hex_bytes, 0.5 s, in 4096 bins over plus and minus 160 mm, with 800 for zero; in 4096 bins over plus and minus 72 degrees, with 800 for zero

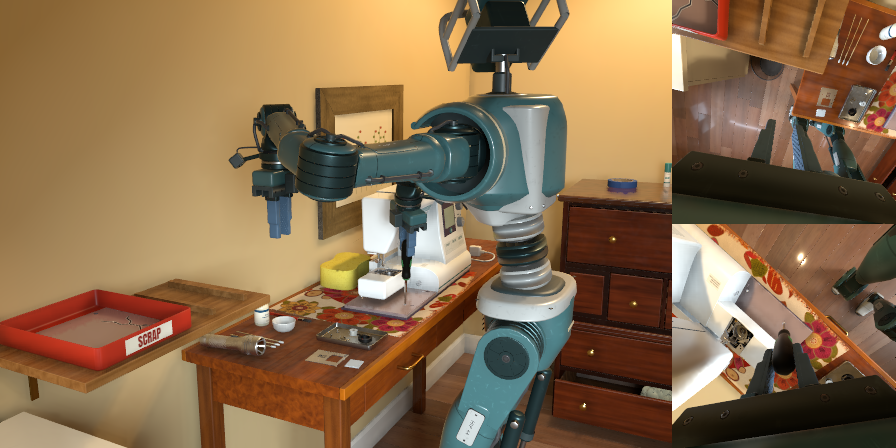R 177 435 1709, 1 96 26, 40 24 -89, 25. L -112 287 1286, 0 100 1, 48 0 88, 24. Base. Camera 1382, 0 21 98, 100 2 0

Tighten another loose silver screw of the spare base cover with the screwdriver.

7F27EE80280580D166FF5800800800800800800C65800800800
